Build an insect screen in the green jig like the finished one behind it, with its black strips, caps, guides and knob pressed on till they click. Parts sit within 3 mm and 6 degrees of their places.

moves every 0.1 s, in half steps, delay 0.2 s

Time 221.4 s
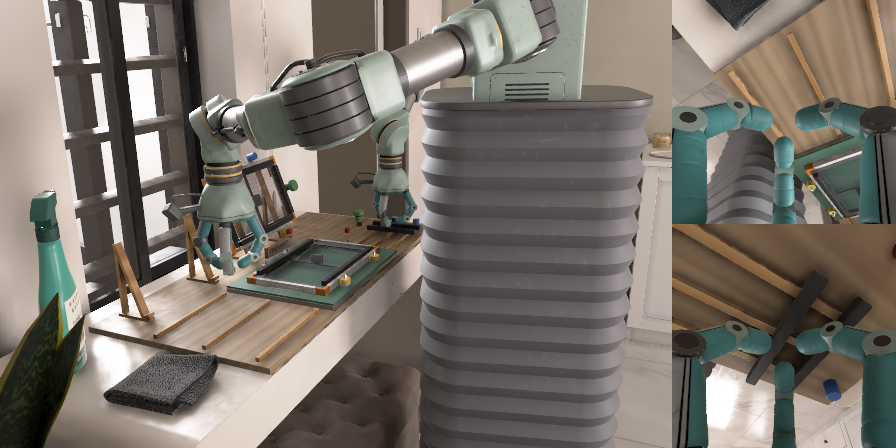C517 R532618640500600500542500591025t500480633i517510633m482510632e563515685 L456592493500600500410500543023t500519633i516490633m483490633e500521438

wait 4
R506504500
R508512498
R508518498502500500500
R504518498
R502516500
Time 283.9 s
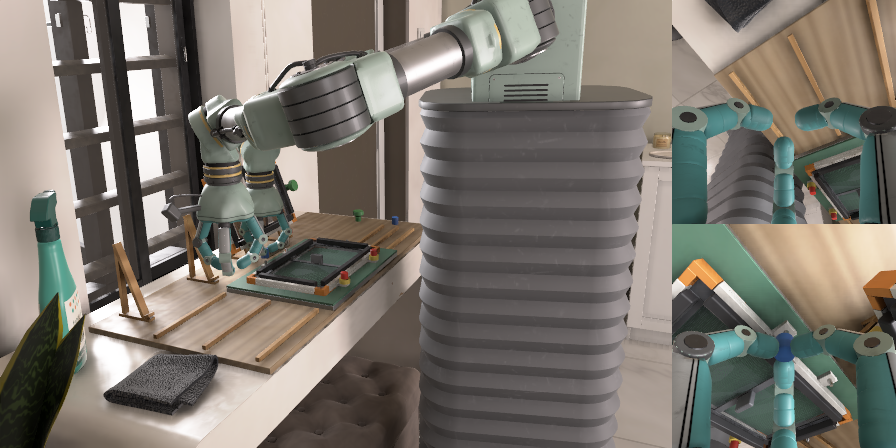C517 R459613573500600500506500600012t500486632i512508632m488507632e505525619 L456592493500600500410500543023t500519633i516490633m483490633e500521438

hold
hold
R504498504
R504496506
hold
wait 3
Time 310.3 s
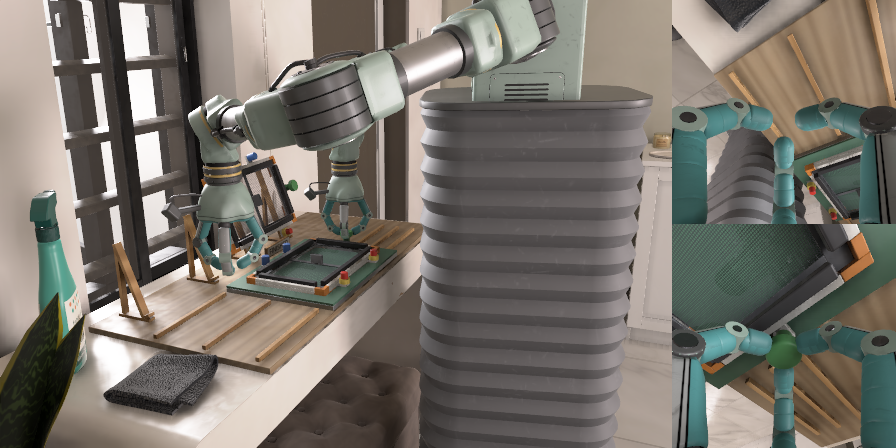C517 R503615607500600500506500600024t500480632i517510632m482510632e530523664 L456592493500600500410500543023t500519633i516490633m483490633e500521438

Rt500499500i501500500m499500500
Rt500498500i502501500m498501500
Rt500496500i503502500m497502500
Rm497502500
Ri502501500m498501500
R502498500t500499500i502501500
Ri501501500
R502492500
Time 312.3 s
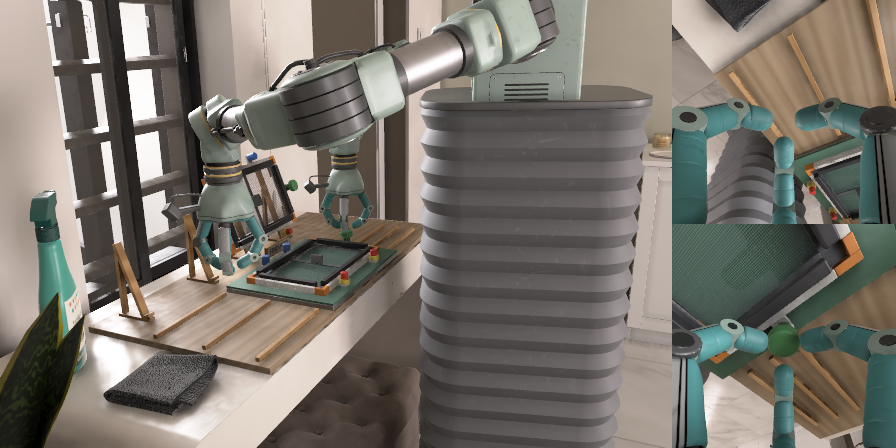C517 R503611607500600500506500600026t500479632i518511633m481511632e530520665 L456592493500600500410500543023t500519633i516490633m483490633e500521438

R502498500i496497500m504498500
Rt500503500i495498500m504498500
Rt500504500i495498500m504498500
Ri495498500m504498500
R502498500t500504500i495497500m504498500
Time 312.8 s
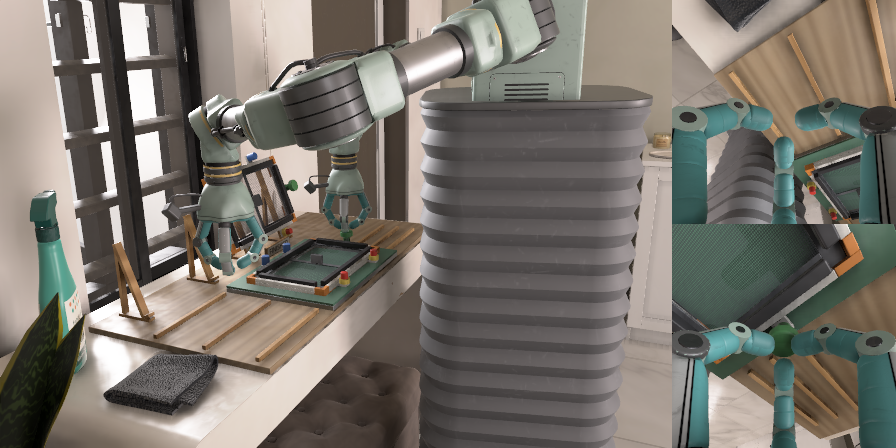C517 R503611607500600500506500600014t500484632i512507633m487508632e530521665 L456592493500600500410500543023t500519633i516490633m483490633e500521438

Rt500504500i495497500m504497500
Rt500504500i495497499m504497500
Rt500504500i496497499m504497500
Rt500504501i497498500m505498500
Rt500504501m504498500
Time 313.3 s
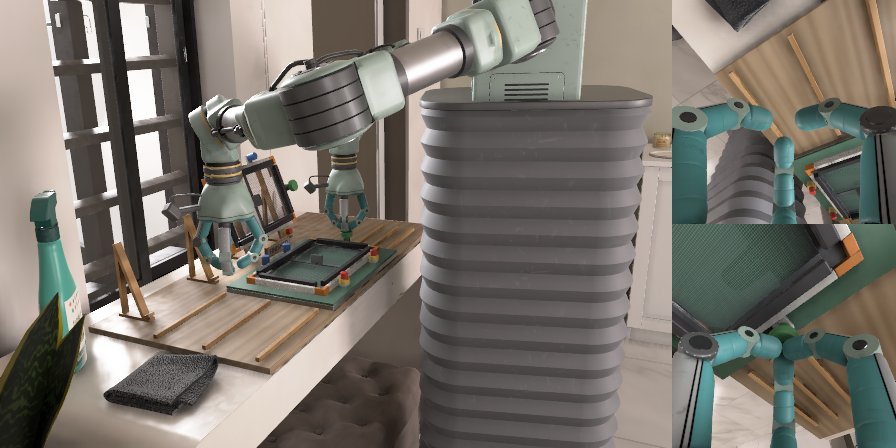C517 R503611607500600500506500600001t500490632i506503633m492504633e530521665 L456592493500600500410500543023t500519633i516490633m483490633e500521438

Rt500505500
R502502500t500503498i495497497m505498497
R502508500t500503497i494497496m506497496
R502518500t500503497
R504524500
R504532500
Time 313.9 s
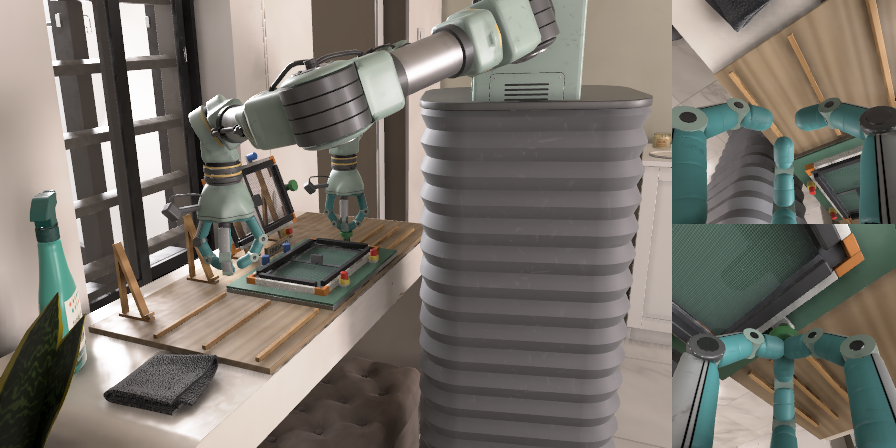C517 R503612607500600500506500600000t500492634i506503634m493504634e529521664 L456592493500600500410500543023t500519633i516490633m483490633e500521438

R504534500
Rt500503499
R504524500t500510494i485491489m516491489
R506512502t500517487i477486478m524486478
R508504502t500521482i472483469m528484469
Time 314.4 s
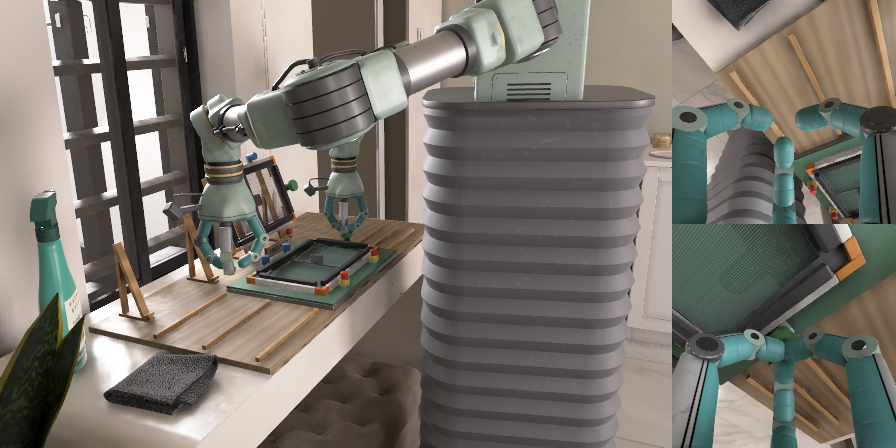C517 R503613607499600500507500600000t500493631i505504631m494504631e529522664 L456592493500600500410500543023t500519633i516490633m483490633e499521439

R508498502
R508494500m528484469
R506490500
R506488500
Ri473484467
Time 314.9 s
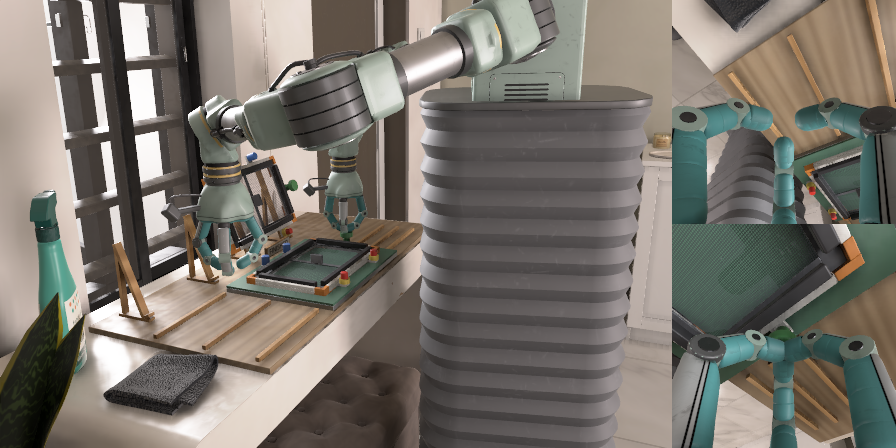C517 R503613607500600500506500600000t500494632i505503632m494503632e529521664 L455592493500600500410500543023t500519633i516490633m483490633e500521439

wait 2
Ri473485467
R502498500t500517484i476487473m525487473
R504496500t500514487i480489479m521490479
R508486506t500510491i484492485m516492485
R512476516t500506494i489496490m511495490
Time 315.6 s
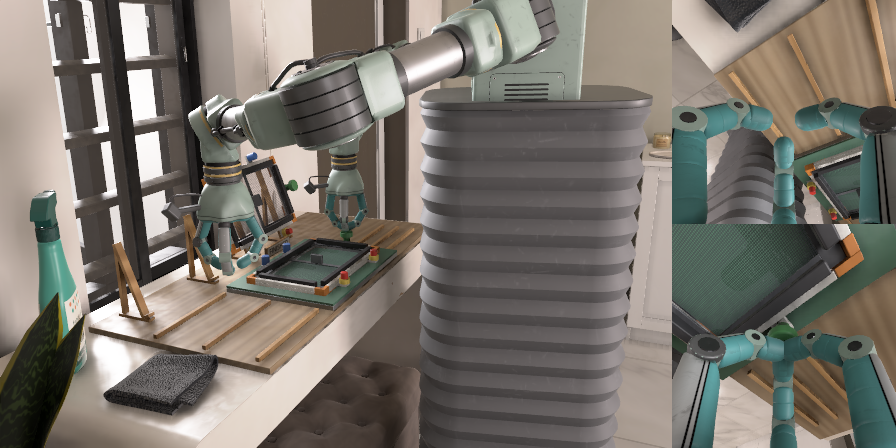C517 R503611607500600500506500600000t500494632i505503633m494502632e530521665 L455592493500600500410500543023t500519633i516490633m483490633e500521438

R525466535t500501497i495498495m505498495
R539460555t500499499i498500498m502500498
R554456581i498500499m502499499
R566454599m502499499
R574452610
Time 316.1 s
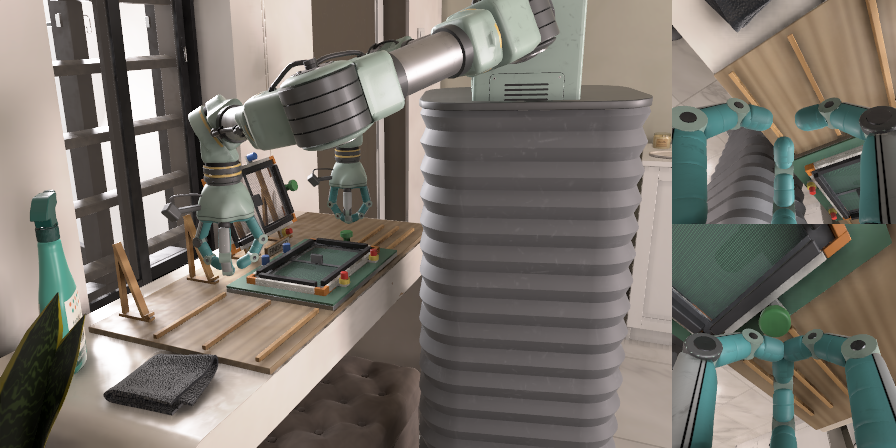C517 R507606613500600500506500600000t500491631i506503632m493503632e537515672 L455592493500600500410500543023t500519633i516490633m483490633e500521438

R580450616
R580452616
R576454610i498499498
R564462593
R549472571t500502500
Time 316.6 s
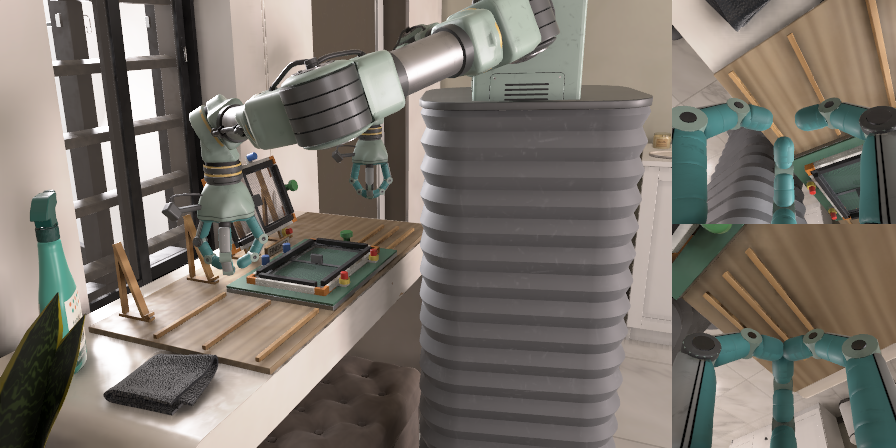C517 R520598634500600500506500600000t500491631i506504633m493503632e558508685 L456592493500600500410500543023t500519633i516490633m483490633e500521438

R531482541
R514490520
hold
hold
Ri497499498
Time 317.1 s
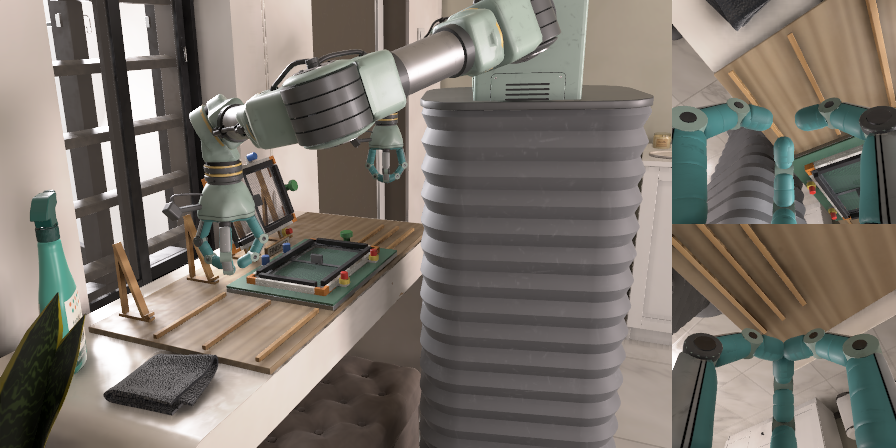C517 R530592648500600500506500600000t500492632i506504633m493503632e578503690 L456592493500600500410500543023t500519633i516490633m483490633e500521439

hold
hold
hold
R502498496t500502499
hold
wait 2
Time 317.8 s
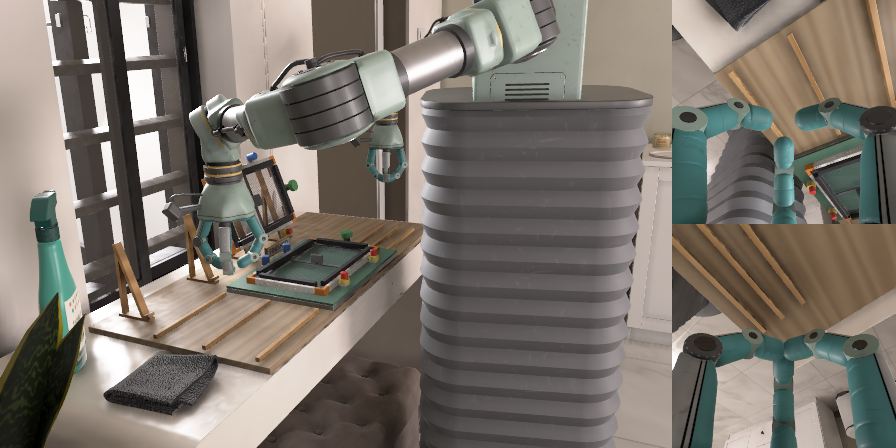C517 R530592648500600500506500600000t500492632i506504633m493503632e578503690 L456592493500600500410500543023t500519633i516490633m483490633e500521439

hold
Rt500500499i499500498m501499498
Rt500495501i505503500m495503500
Rt500489501i511507500m489507500
Rt500488501i512508501m488507501
Ri508505501m492505501
Rt500497500i504502500
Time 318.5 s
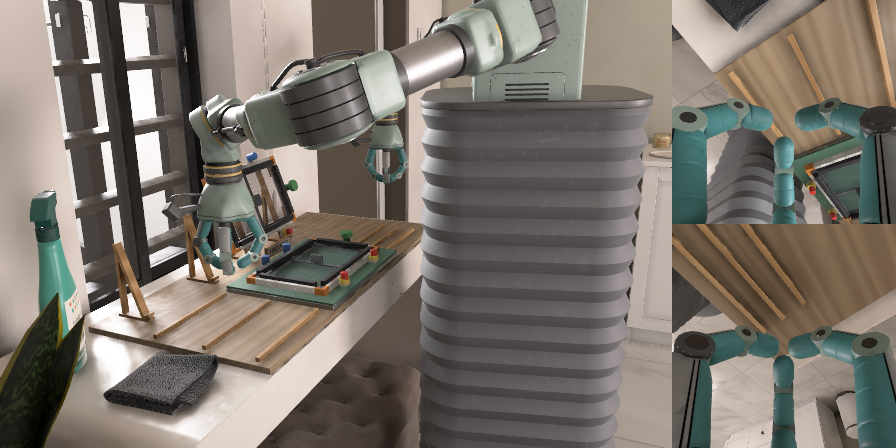C517 R530592648500600500506500600020t500482633i515510632m485509632e578503690 L456592493500600500410500543023t500519633i516490633m483490633e500521439

Ri501500500
Rm501500500
hold
Ri499499500
Rt500501500
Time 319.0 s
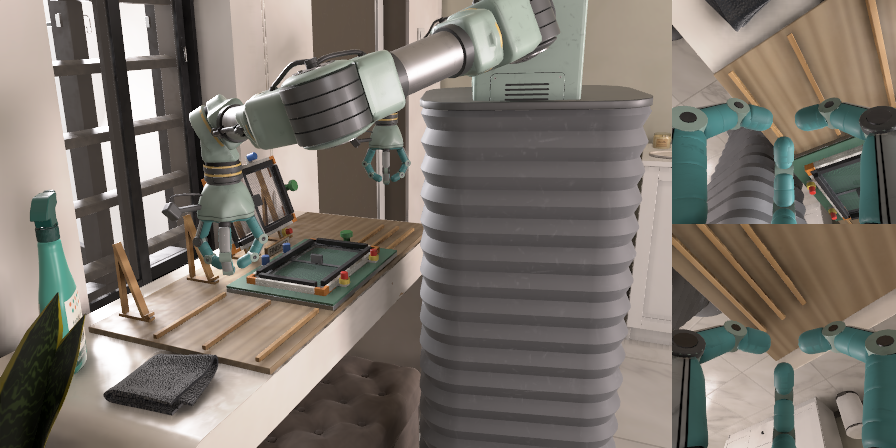C517 R530592648500600500506500600027t500479633i519511633m481511633e578503690 L456592493500600500410500543023t500519633i516490633m483490633e500521439

Rm501499500
hold
hold
hold
hold
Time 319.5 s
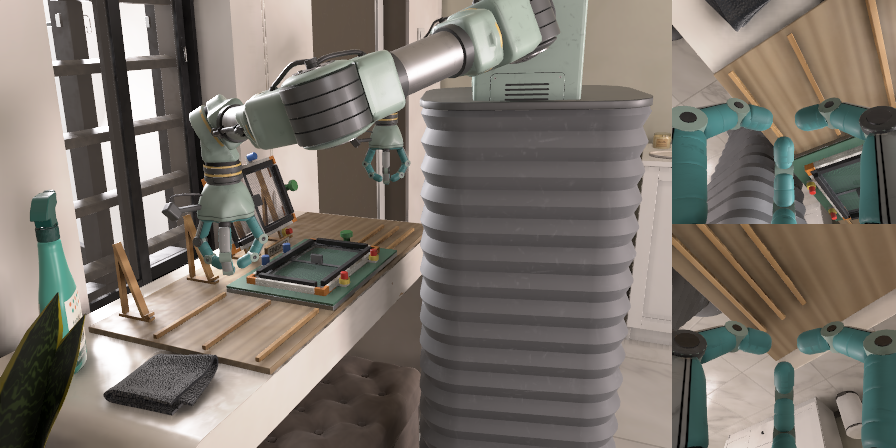C517 R530592648500600500506500600024t500480633i518511633m483510633e578503690 L456592493500600500410500543023t500519633i516490633m483490633e500521439

done
